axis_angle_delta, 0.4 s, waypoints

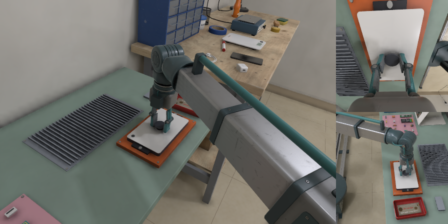R 682 -379 39, 1 0 -100, -100 -1 -1, 36. Camera 403 129 509, 37 -72 -58, -85 -51 10

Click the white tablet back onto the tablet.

rotation: 0.36 0.67 -0.65 0.9; gripper: 5.4
